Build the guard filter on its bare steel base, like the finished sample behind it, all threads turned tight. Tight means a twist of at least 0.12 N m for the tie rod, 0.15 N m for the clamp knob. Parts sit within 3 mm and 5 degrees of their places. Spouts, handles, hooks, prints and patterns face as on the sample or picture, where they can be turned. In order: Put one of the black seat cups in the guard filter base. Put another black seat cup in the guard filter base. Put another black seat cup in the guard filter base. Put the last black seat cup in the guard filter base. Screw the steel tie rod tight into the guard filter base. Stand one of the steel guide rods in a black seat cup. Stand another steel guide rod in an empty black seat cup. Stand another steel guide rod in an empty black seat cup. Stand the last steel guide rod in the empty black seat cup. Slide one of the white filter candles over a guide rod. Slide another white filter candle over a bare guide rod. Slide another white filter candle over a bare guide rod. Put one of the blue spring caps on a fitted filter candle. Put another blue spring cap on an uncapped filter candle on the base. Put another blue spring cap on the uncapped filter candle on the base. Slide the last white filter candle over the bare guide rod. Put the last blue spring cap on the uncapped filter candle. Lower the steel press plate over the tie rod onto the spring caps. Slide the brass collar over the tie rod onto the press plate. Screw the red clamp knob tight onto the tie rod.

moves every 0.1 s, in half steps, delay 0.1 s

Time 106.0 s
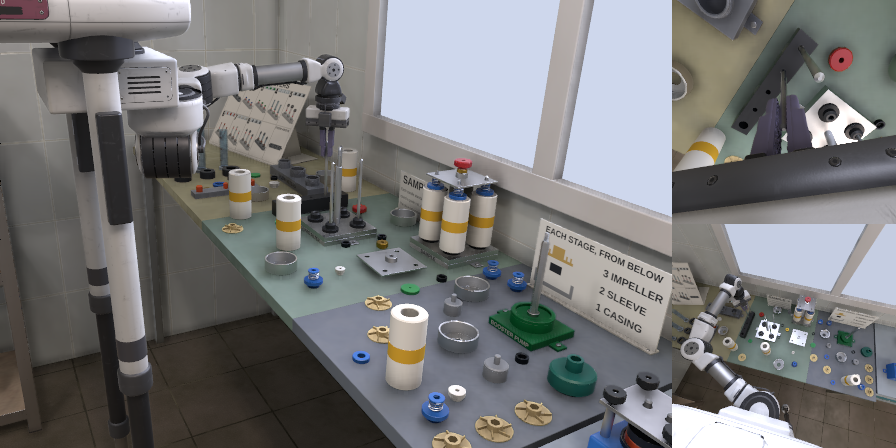C522 R497609654500600500598500480007e417559613

R500430496
R497426473
R492428445
R486446414
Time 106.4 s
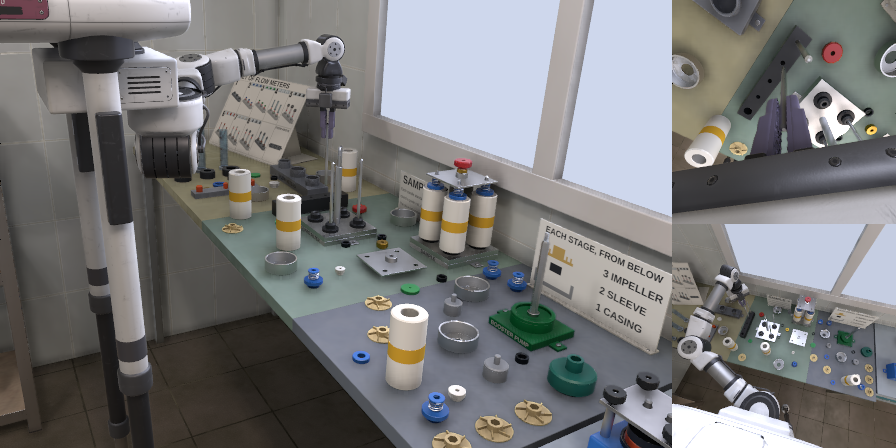C522 R496595650500600500598500480007e415552612

R482470396
R482500387
R481520389
R484534404
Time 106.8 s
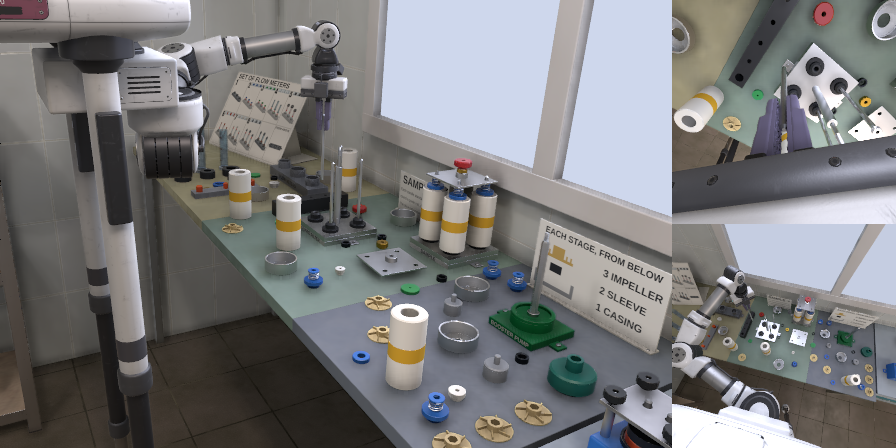C522 R493590630500600501598500480007e405549609

R487538424
R491536450
R495530468
R499518486
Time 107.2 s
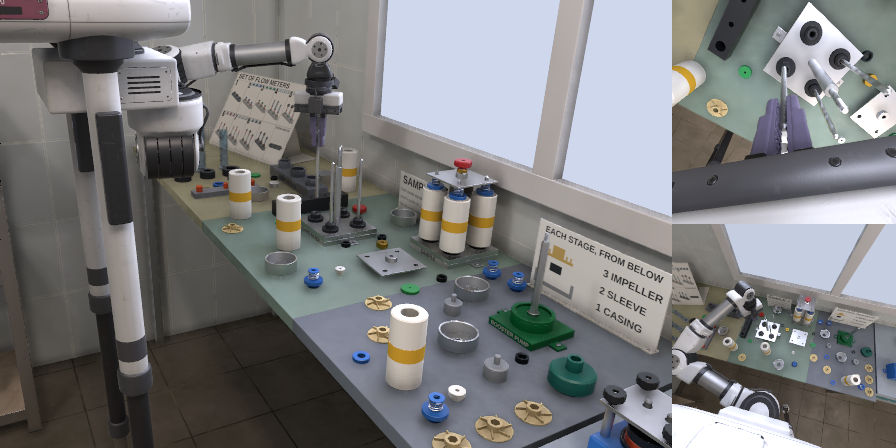C522 R491597616500600501598500480007e401552609

hold
R500500500
hold
hold
R501518498
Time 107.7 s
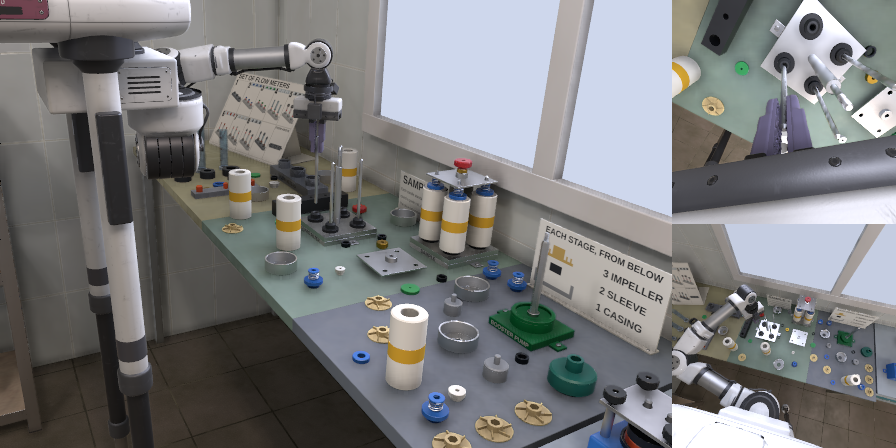C522 R490599615500600500598500480007e401552609

R500534496
R499540497
R500530500
R500526500
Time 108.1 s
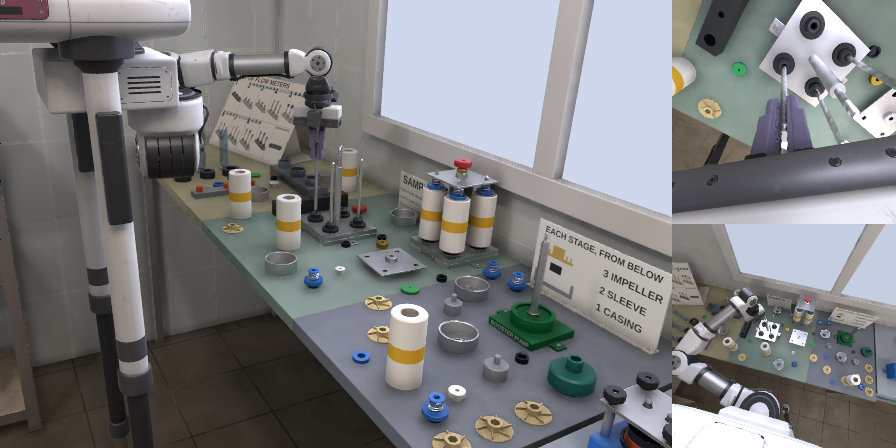C522 R490605615500600500598500480007e401555610

R500524500e500502500
R499522502e500502500
R499516502
R500510500
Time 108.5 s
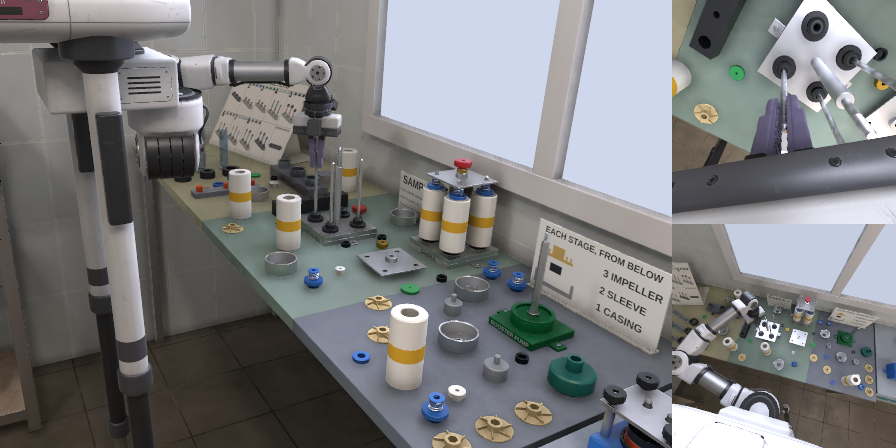C522 R490609615500600500598500480007e400556610

hold
hold
R500502500499500502511
hold
hold
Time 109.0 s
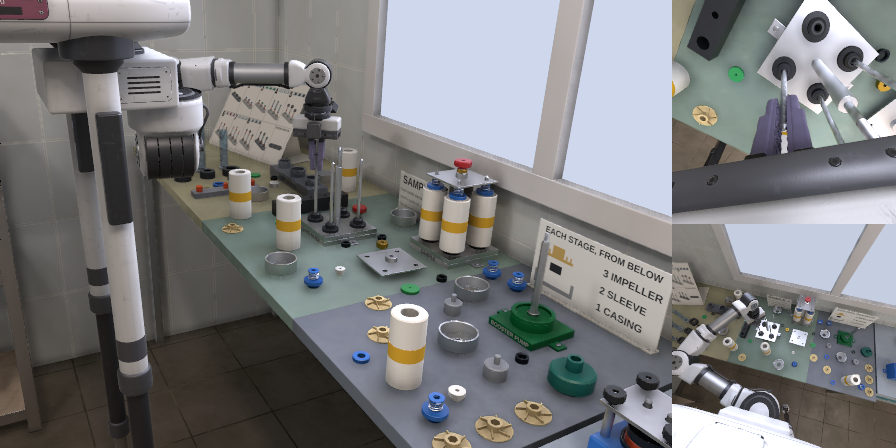C522 R490610615500600500598500480007e401556610

hold
hold
hold
hold
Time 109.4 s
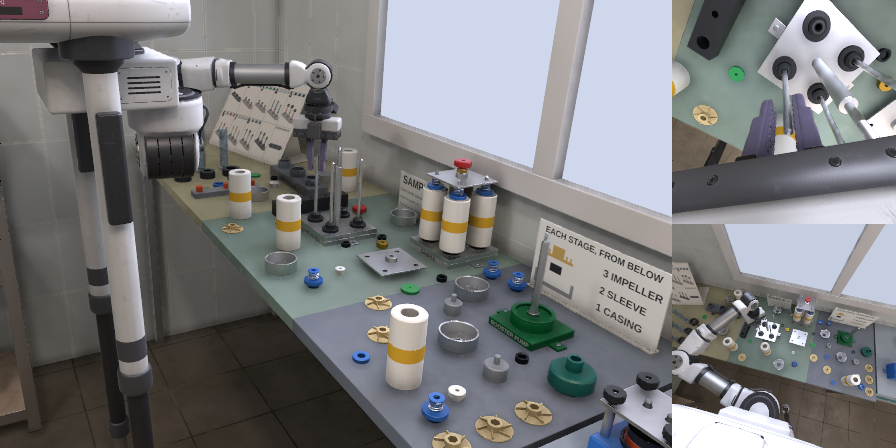C522 R490610615499600500598501480018e401556610

R500480500
R500458500501500498506
R500436500
R501428503500498500500
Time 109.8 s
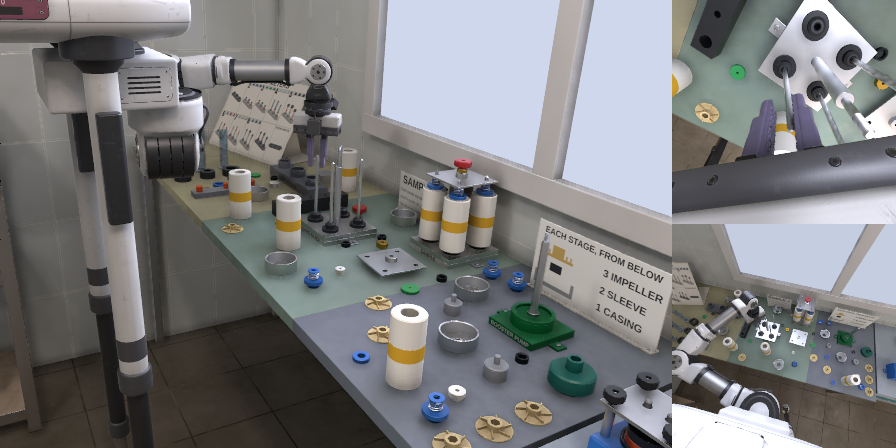C522 R490605615500600500598500480018e400553609

R507428520500494500500
R516438541498490499500
R526456569500484500500
R532474591500480500500
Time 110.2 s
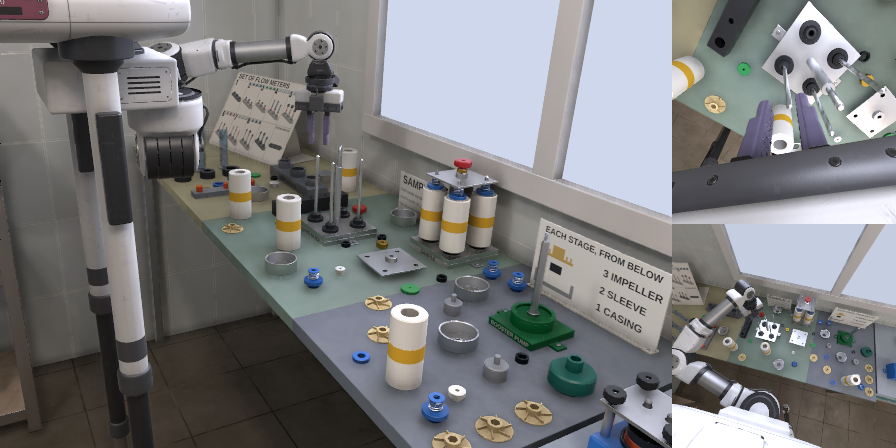C522 R492592620500600500599500485024e405548609

R537494603500478500500
R537510607500476500500
R538526605502476501500
R536536600502478501500
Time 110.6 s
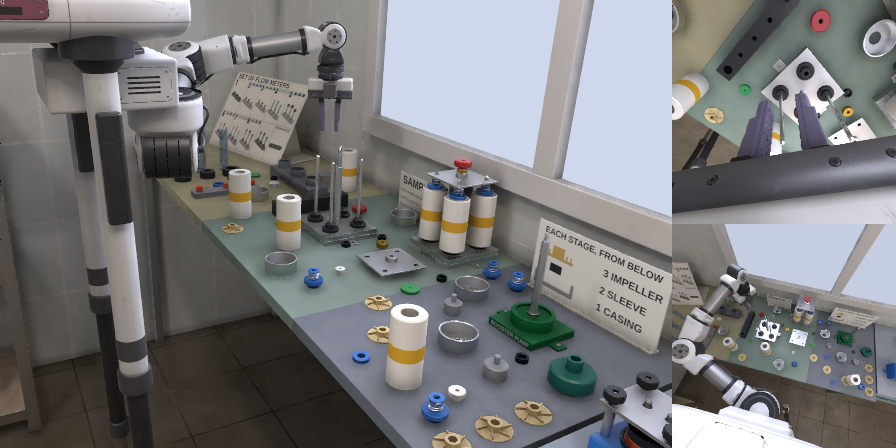C522 R500590641500600499600500501024e418549611

R530542585502480501500
R524542568503484499500
R515536547503490499500
R509528530503494499500
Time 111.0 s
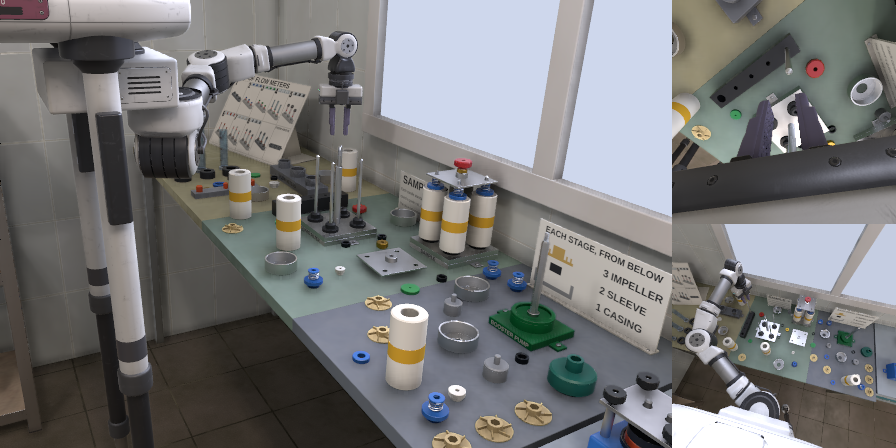C522 R505598656500600499599500513024e429554612

R506516515
R502506505
R500500500500500500500
hold
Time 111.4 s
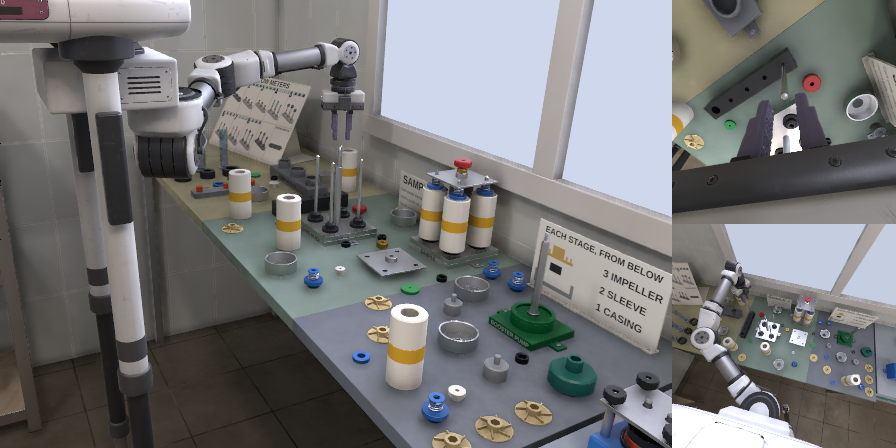C522 R506601659500600500599500515024e430555612

R500500500
R502508501
R502522501
R502536501
R501542503
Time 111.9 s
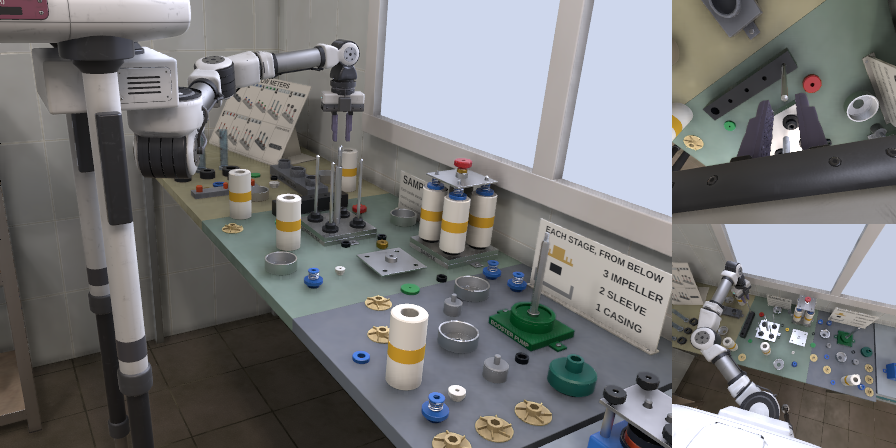C522 R507603659500600500599500515024e430557613

R500540500
R500536500
R500534500
R500532500
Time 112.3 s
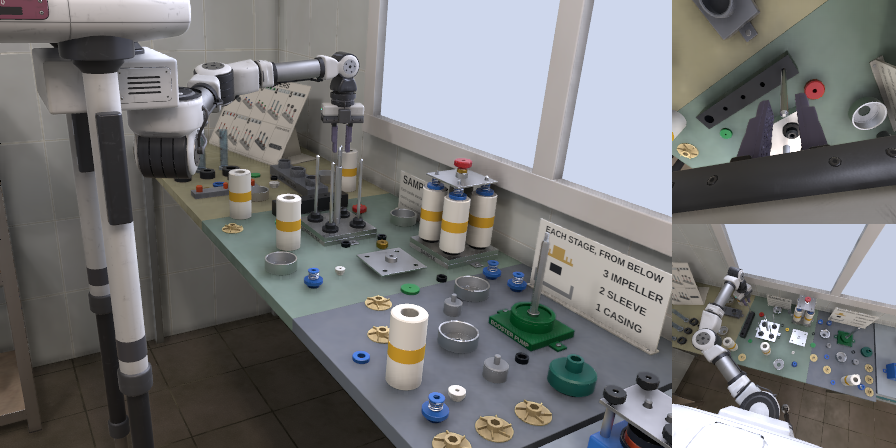C522 R507611659500600500599500515024e429561614

R500524500
R500512500
hold
hold
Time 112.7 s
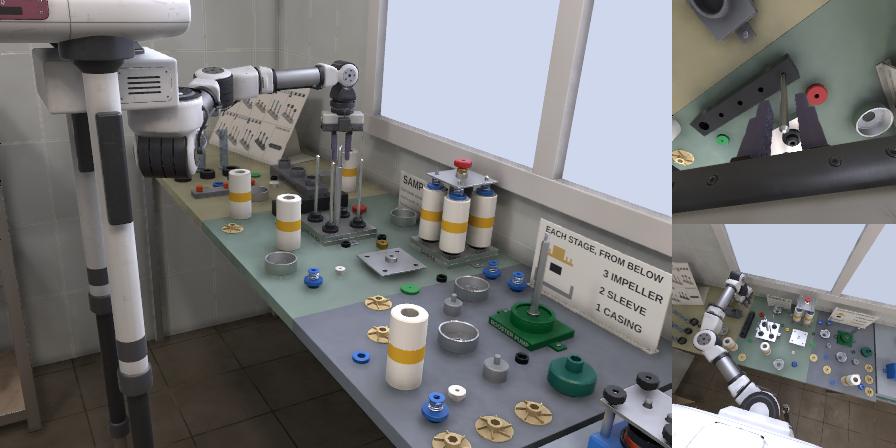C522 R507615659500600500599500515024e429562614

R500500500500500500482
hold
hold
hold
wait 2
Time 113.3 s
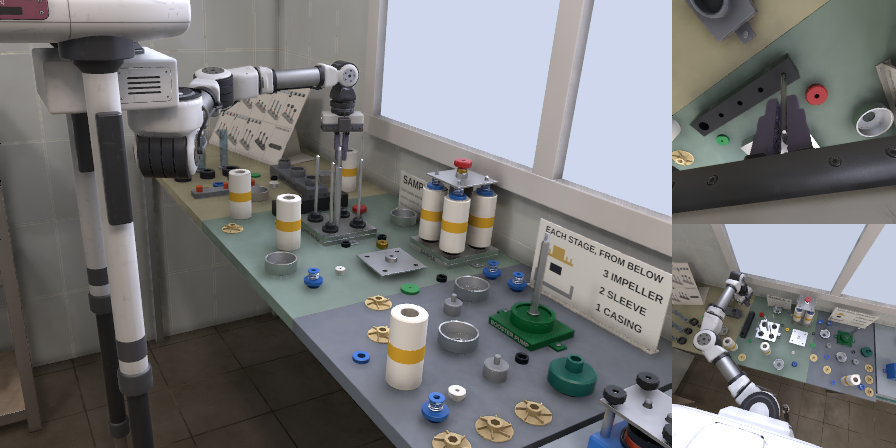C522 R507615659500600500599500515007e429562614

hold
R500500500500500500497
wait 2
R500486500
R500470500
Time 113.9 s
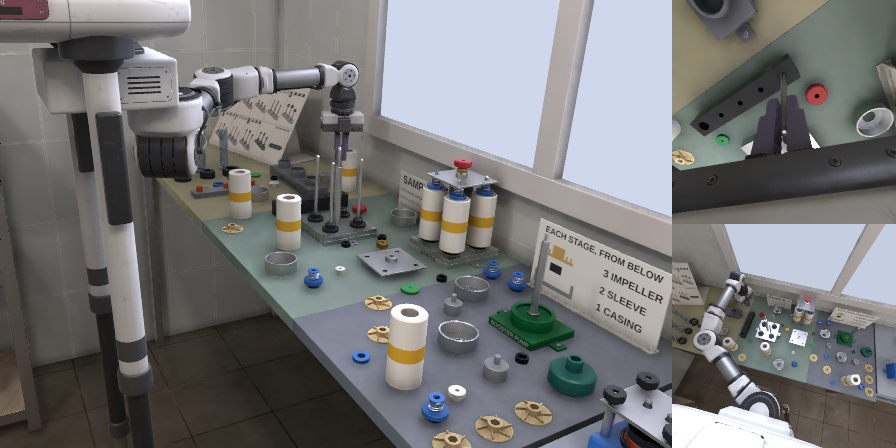C522 R507615659500600500599500515007e429562614

R500454500
R500444500
R500436500
R500430496
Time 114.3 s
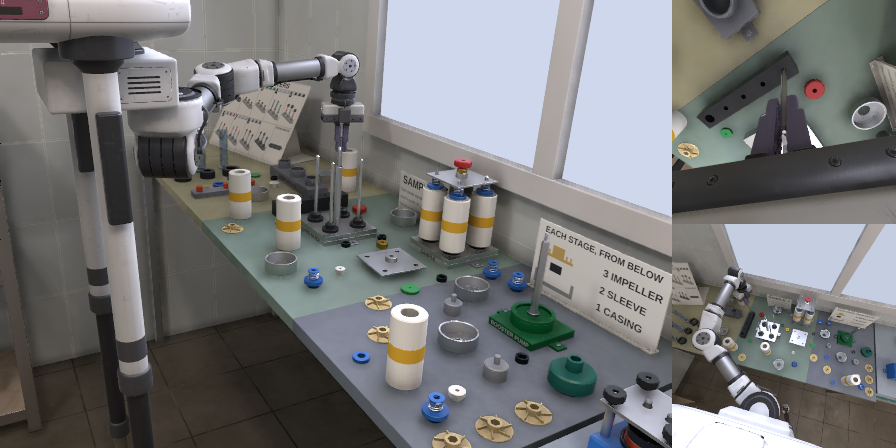C522 R507606659500600500599500515007e430557613

R502426476500494500500
R502428451500490500500
R503446424500484500500
R504470406500480500500
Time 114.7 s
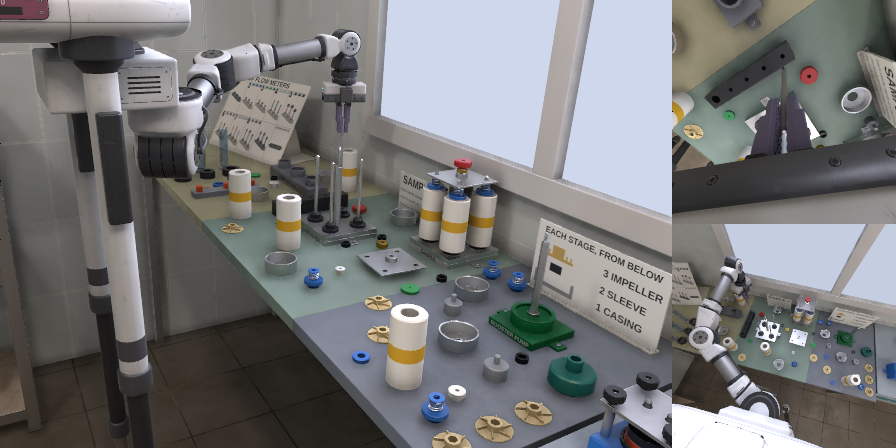C522 R507592653500600500598500519007e428549611

R504500397498476499500
R504520397498478499500
R503534412498482499500
R504538431498486499500
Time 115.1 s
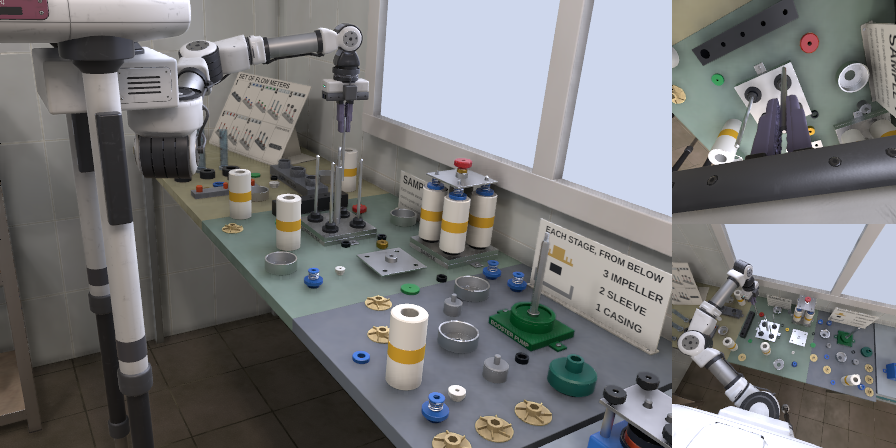C522 R508592633500600501594500534007e420548610

R501536457497490501500
R501528473499494502500
R501516489
hold
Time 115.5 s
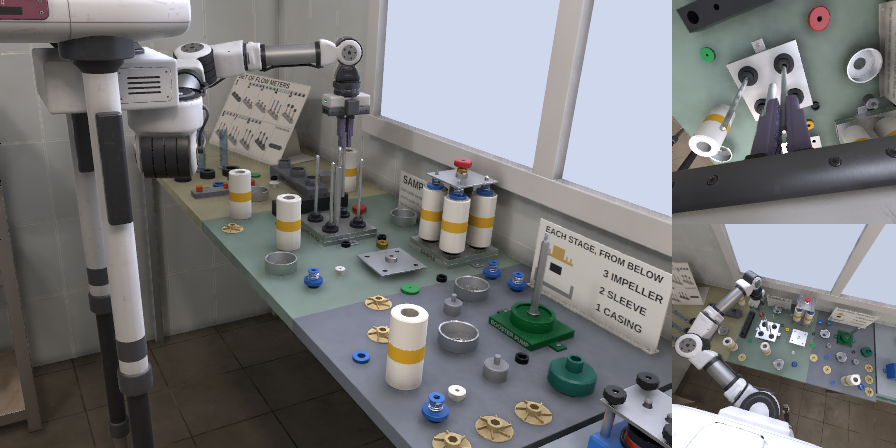C522 R508599625500600500592500540007e419549611

R500500500
hold
hold
R501516498
R501532498
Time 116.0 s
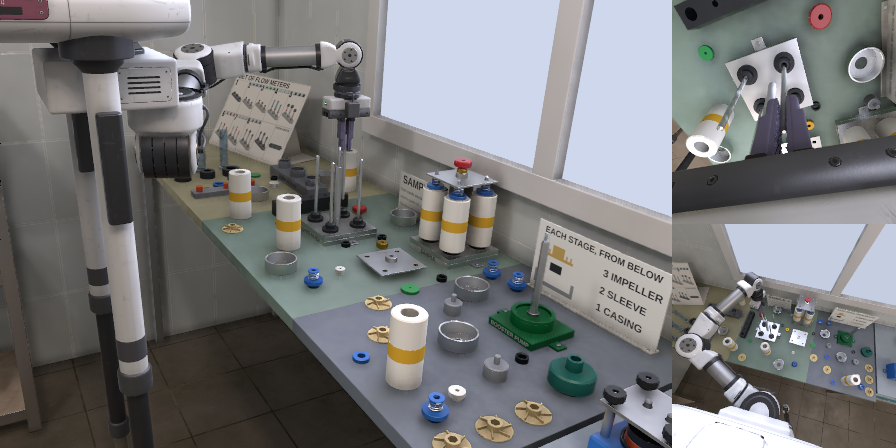C522 R508599625500600500592500540007e419549611

R499538497
R500532500
R500526500
R500524500
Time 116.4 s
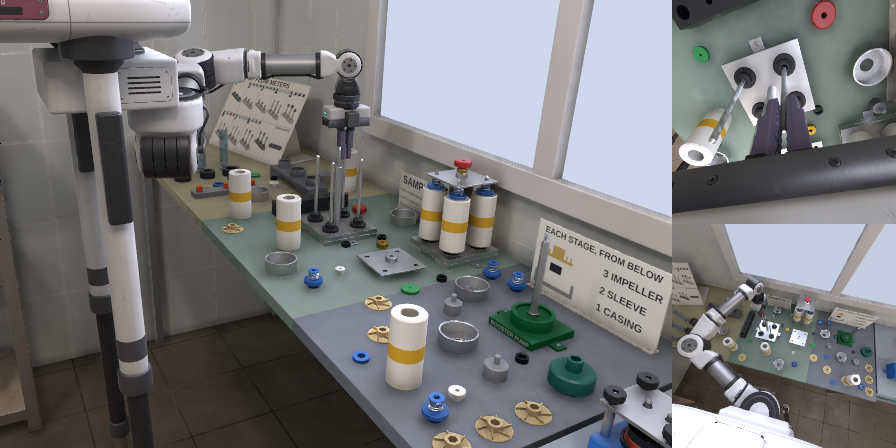C522 R508606624500600500592500540007e419553612

R500522500
R499518502
R500510500
R500504500
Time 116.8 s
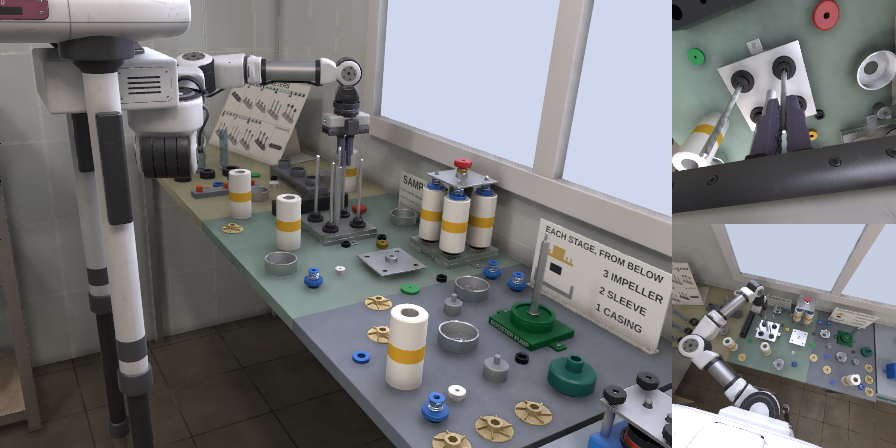C522 R508610624500600500592500540007e419554612

hold
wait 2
R500500500500498500511
hold
R500500500500500500500
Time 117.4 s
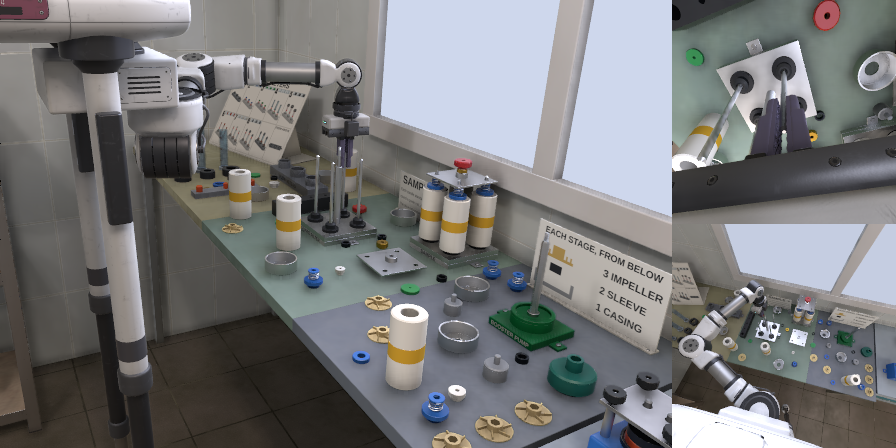C522 R508610624500600500591500540007e419554612

hold
hold
hold
hold
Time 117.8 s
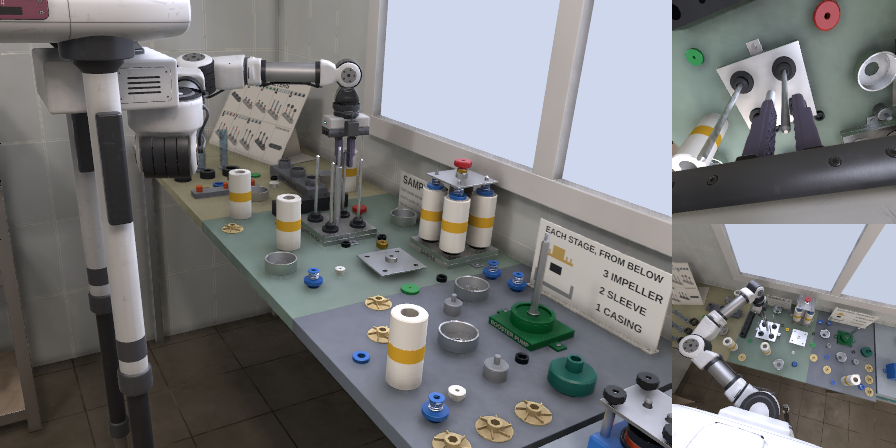C522 R508610624500600500592500540018e419554612

hold
hold
hold
hold
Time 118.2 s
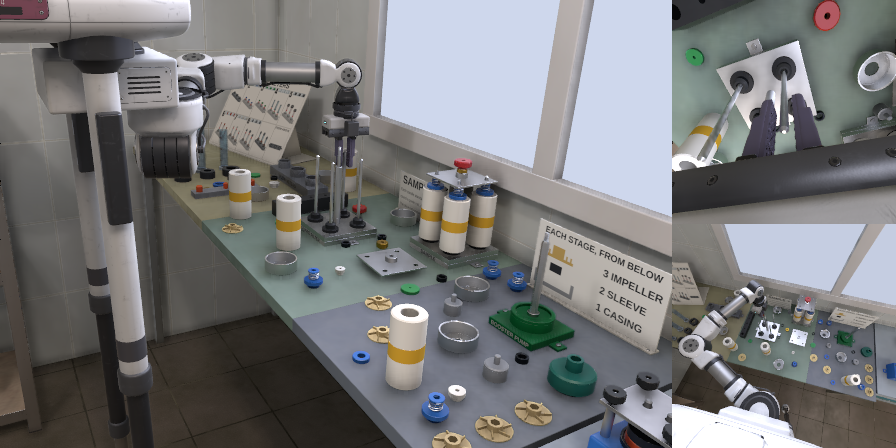C522 R508610624500600500592500540018e419554612

hold
R500488500
R500474500
R500460500
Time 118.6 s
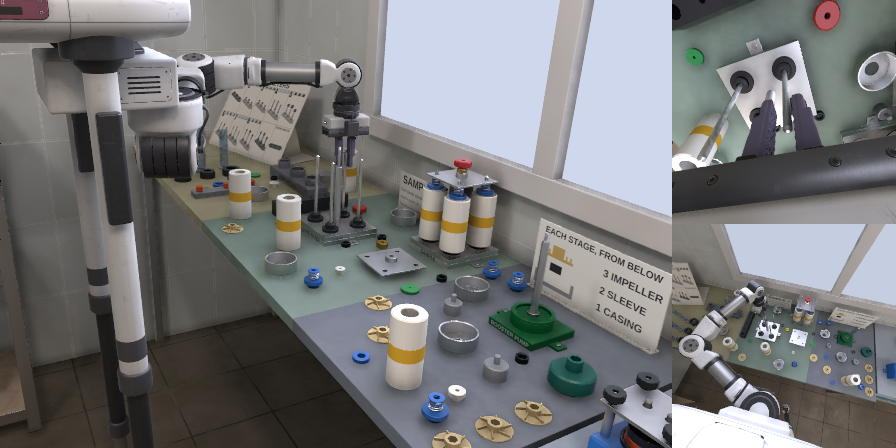C522 R508609624500600500592500540018e419553612

R500452500500500500540
R500436500500500500540
R501424494500500500540
R504428463500500500540
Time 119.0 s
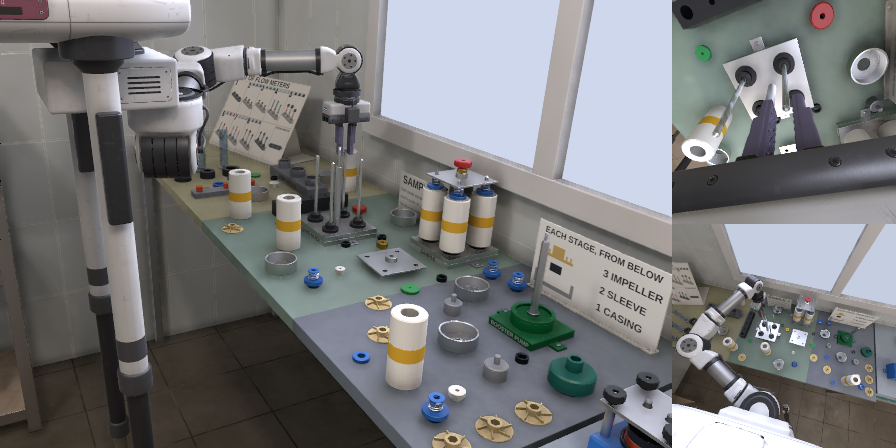C522 R508598624500600500592500540029e419548611

R509442430500502500533
R514466400
R516486388e510472490
R517498383e516480493
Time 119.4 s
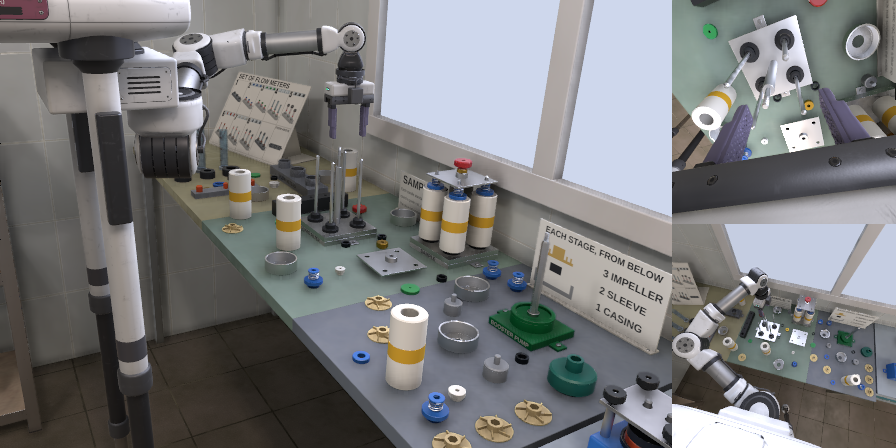C522 R510588610500600500592500539069e421542608

R515504382498502499500e528508504
R515506382e536516506
R516508381497502501500
R515510382499502502500
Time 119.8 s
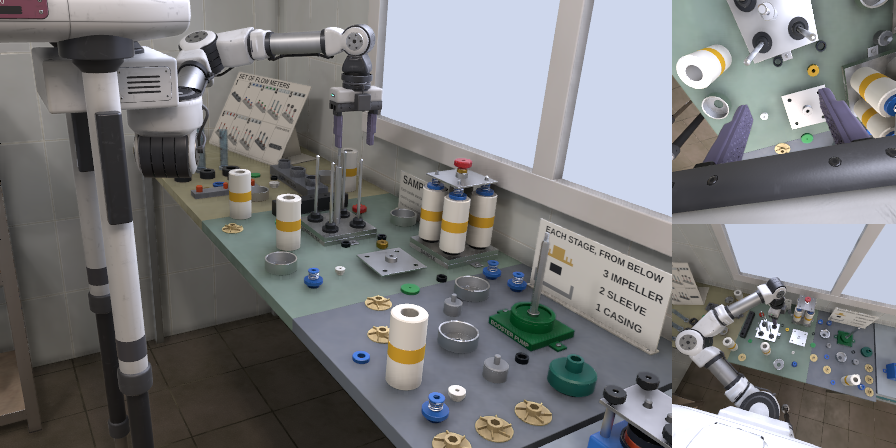C522 R513589586500600500592499539069e427542608

R516512381e557502495
R515512382498502499500e567518498
R517514383e573512492
R517514383e576500483
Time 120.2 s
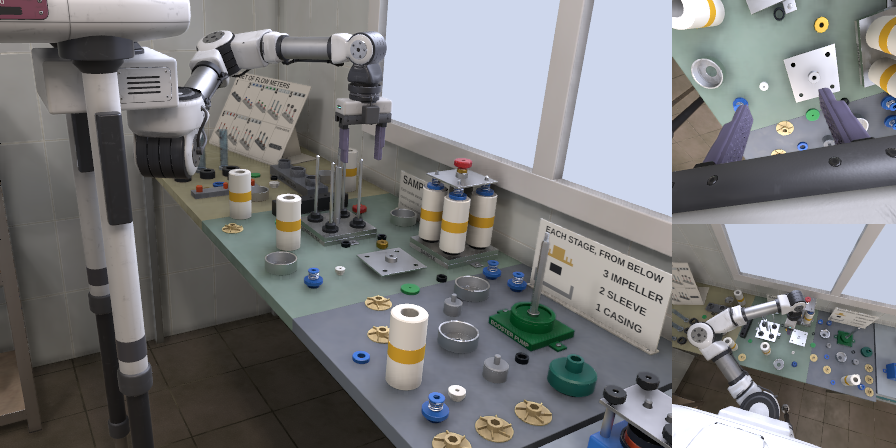C522 R516591563500600500593500537069e440543607

R515516382500502500500e589514480
R515516382e593518476
R515518382e590504465
R514518384497502501500e585488453
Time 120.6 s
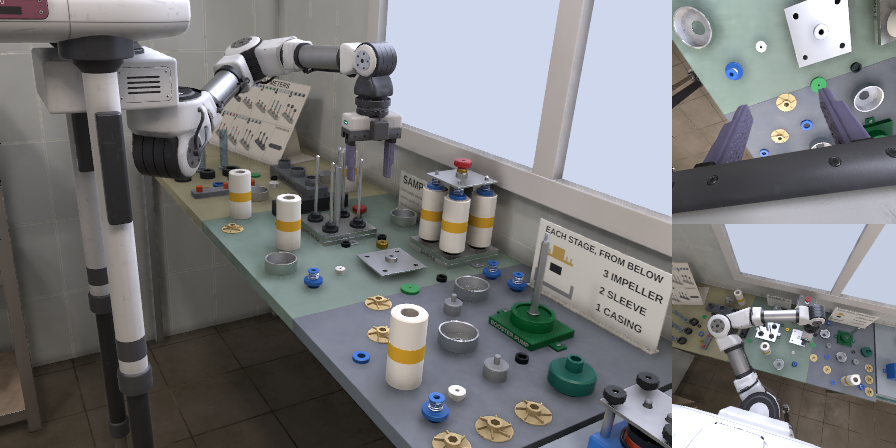C522 R519594539500600501593500537069e458544602

R514518384e593508451
R516518385498502499500e600526448
R517522383500502500500
R515520382500502500500
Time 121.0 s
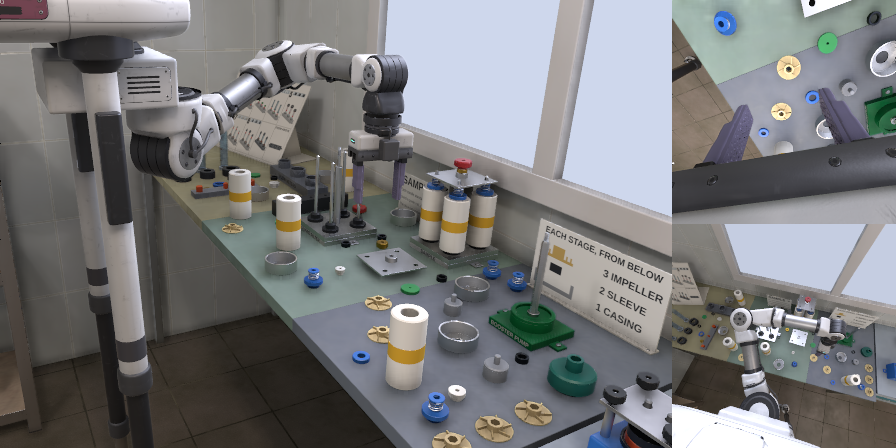C522 R522598516500600500594500535069e477546591

R515520382
R514522384498502499500
R515524387
R516524385498502499500
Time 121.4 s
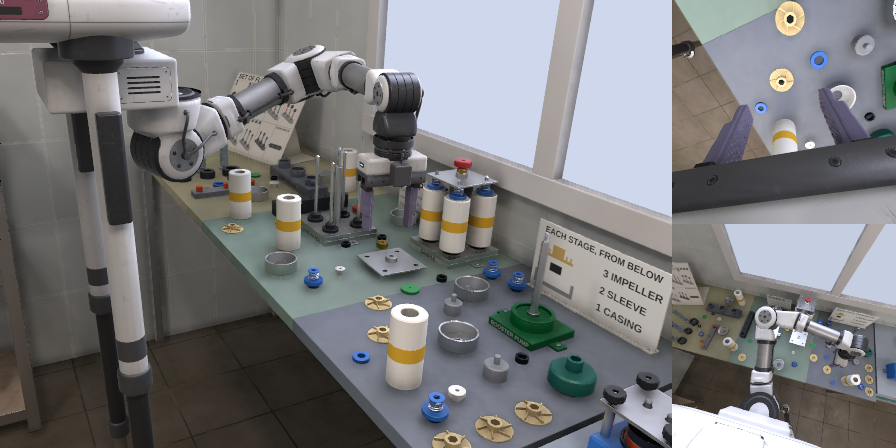C522 R525602493500600500594500534069e492545574

R516526385500502500500
R513528386500502500500
R514530389
R513530402498502499500
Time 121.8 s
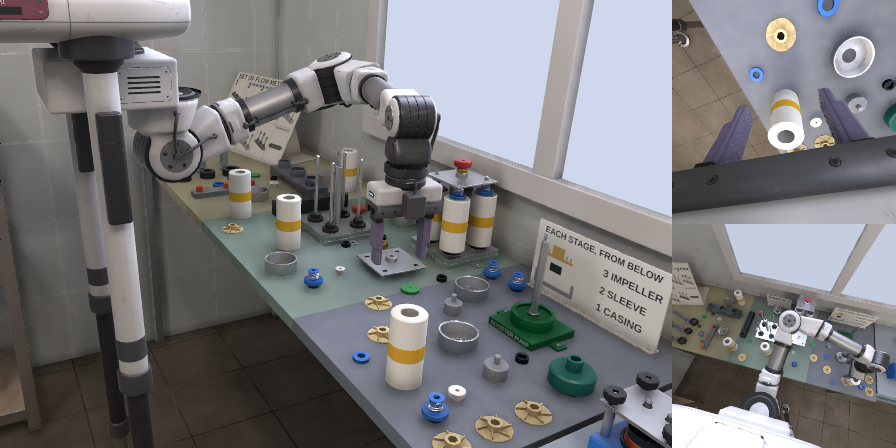C522 R528608470500600501594500533069e504547553

R510528421
R508524445
R504518463
R503510483
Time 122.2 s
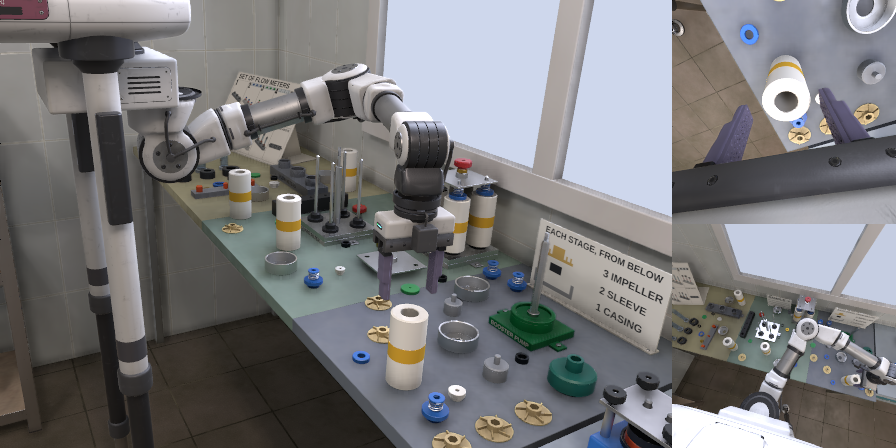C522 R530613455500600500595500532069e508550542

R501504494
hold
hold
R502514505
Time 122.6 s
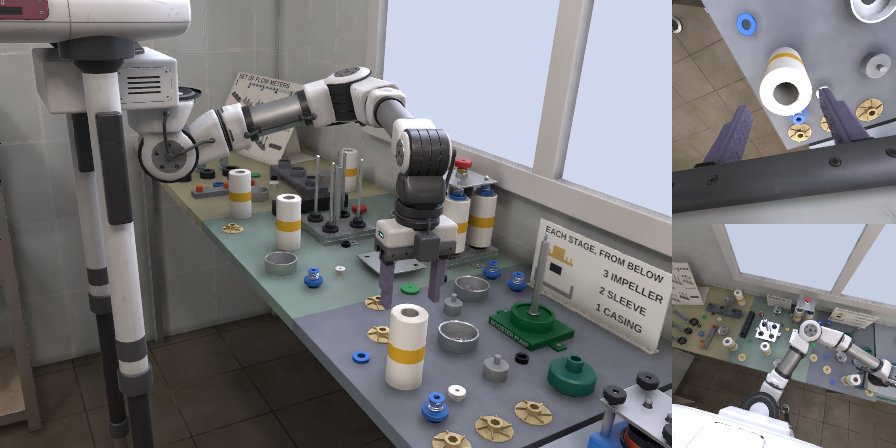C522 R530614453500600500595500532069e508550541

R502530508
R502540505
R500540500
R500538500
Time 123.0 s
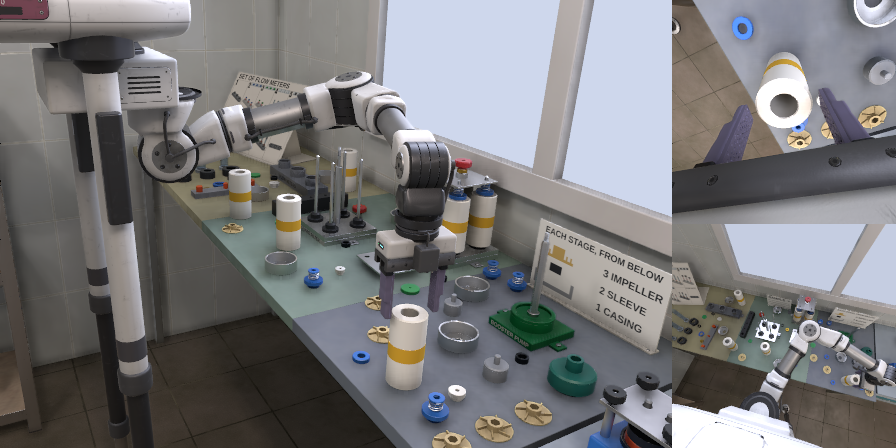C522 R530621454500600500595500532069e509554542

R500534500
R500520500
R500508500
hold
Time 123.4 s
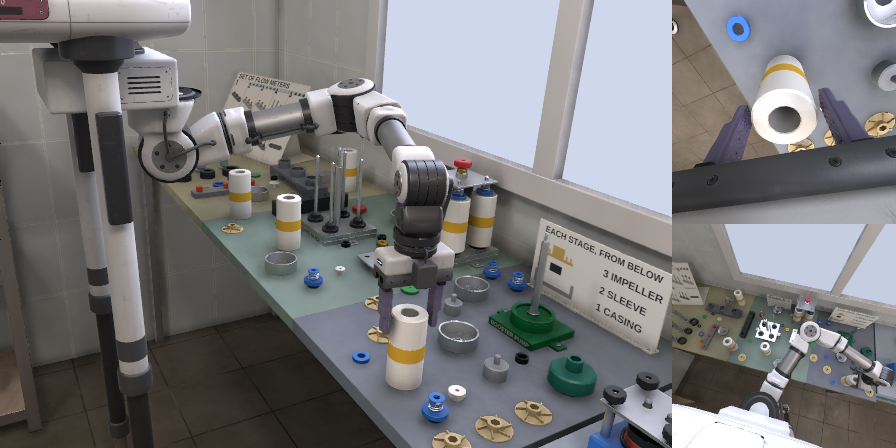C522 R530625454500600500595500532069e510556542

R500500500500500500484
hold
hold
hold
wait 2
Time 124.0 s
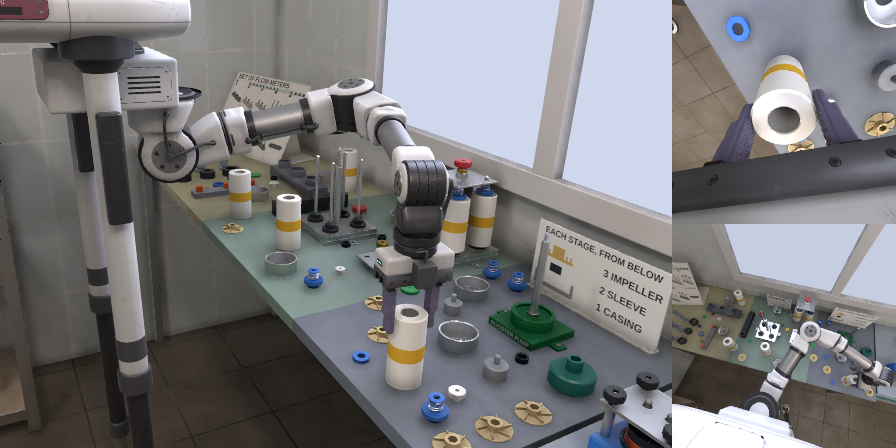C522 R530625454500600500595500532057e510556542

hold
R500500500500500500495
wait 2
R500486500
R500472500
R500454500
R500446500
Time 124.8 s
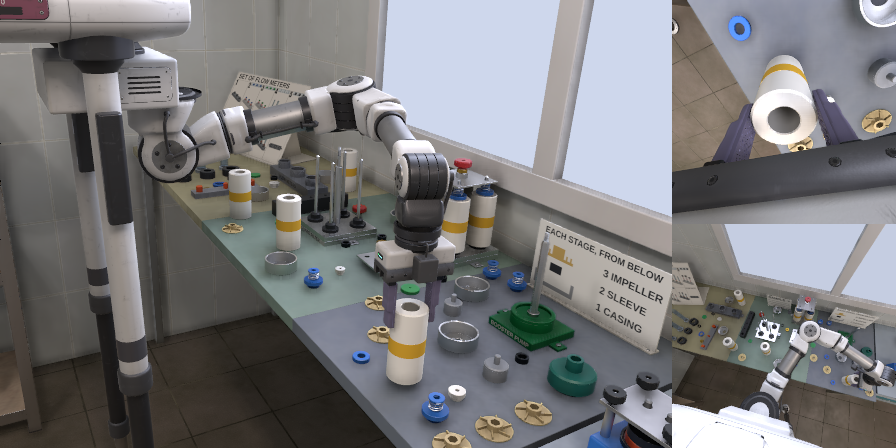C522 R530621454500600500595500532057e509553542

R500436500
R500432504
R496426528
R493424553
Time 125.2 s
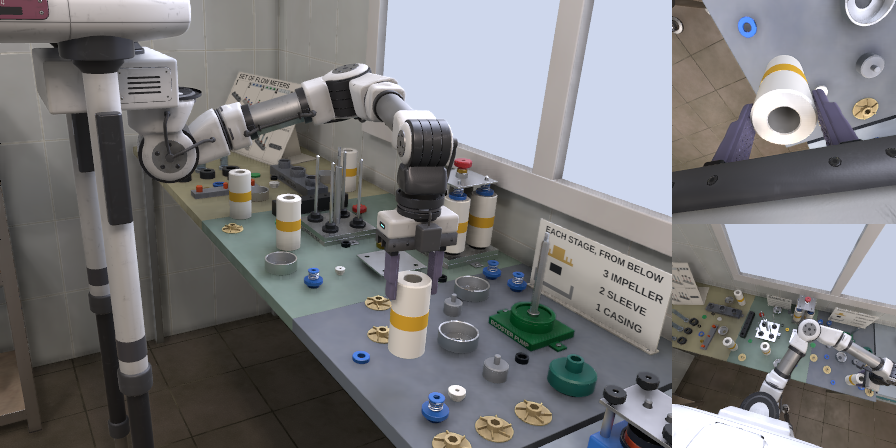C522 R530607456500600500595500532057e507547543

R489430581e469474572
R487440593e474506584
R487448602e468512590
R487454605e459504590
